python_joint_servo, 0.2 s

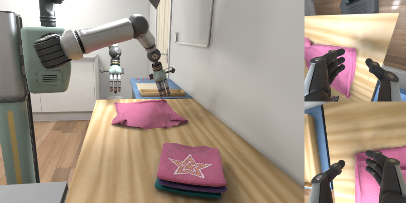R joints 109 -3 -115 71 -60 9 -87, 657 80 80, 34 10 -94, -22 -96 -18, 52, tips 0 -35 145, 23 34 147, 0 34 146, -23 34 147. L joints 93 66 -86 130 -77 18 56, 389 197 80, -8 -36 -93, 20 91 -37, 52, tips 0 36 145, 23 -34 147, 0 -34 147, -23 -34 147. Torso joints 619. Base. Camera 104 -1183 398, 34 90 -27, 94 -35 3
right.servo_j([1.908, -0.059, -2.012, 1.241, -1.050, 0.149, -1.526])
right.gripper.move(0.052)
right.move_thumb(0.000, -0.035, 0.145)
right.move_index(0.023, 0.034, 0.147)
right.move_middle(0.000, 0.034, 0.146)
right.move_ring(-0.023, 0.034, 0.147)
left.servo_j([1.625, 1.145, -1.493, 2.277, -1.338, 0.323, 0.975])
left.gripper.move(0.052)
left.move_thumb(0.000, 0.036, 0.145)
left.move_index(0.023, -0.034, 0.147)
left.move_middle(0.000, -0.034, 0.147)
left.move_ring(-0.023, -0.034, 0.147)
torso.move(0.619)
base.move(0.000, 0.000, 0.000)

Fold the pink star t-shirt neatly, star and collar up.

right.servo_j([1.911, -0.013, -2.002, 1.295, -1.036, 0.127, -1.517])
right.gripper.move(0.053)
right.move_thumb(0.000, -0.036, 0.145)
right.move_index(0.023, 0.035, 0.147)
right.move_middle(0.000, 0.035, 0.146)
right.move_ring(-0.023, 0.035, 0.147)
left.servo_j([1.628, 1.132, -1.494, 2.260, -1.347, 0.334, 0.946])
left.gripper.move(0.053)
left.move_index(0.023, -0.035, 0.147)
left.move_middle(0.000, -0.035, 0.147)
left.move_ring(-0.023, -0.034, 0.146)
